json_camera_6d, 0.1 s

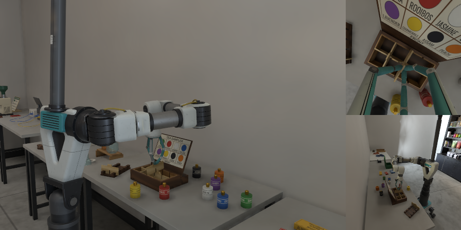R -94 250 1564, 4 97 25, 69 15 -71, 1, tips 0 -8 200, 4 5 199, -4 5 199. Base. Camera 610, 1 -99 -16
{"arm": {"position": [-0.094, 0.250, 1.564], "rotation": [0.724, -0.202, 0.659, 0.688, 0.155, -0.709], "gripper": 0.001, "thumb": [0.000, -0.008, 0.200], "index": [0.004, 0.005, 0.199], "middle": [-0.004, 0.005, 0.199]}, "base": [0.000, 0.000, 0.000]}

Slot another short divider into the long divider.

{"arm": {"position": [-0.097, 0.249, 1.566], "rotation": [0.724, -0.197, 0.661, 0.689, 0.153, -0.709], "gripper": 0.006, "thumb": [0.000, 0.006, 0.195], "index": [-0.009, -0.006, 0.192], "middle": [0.010, -0.005, 0.192]}, "base": [0.000, 0.000, 0.000]}
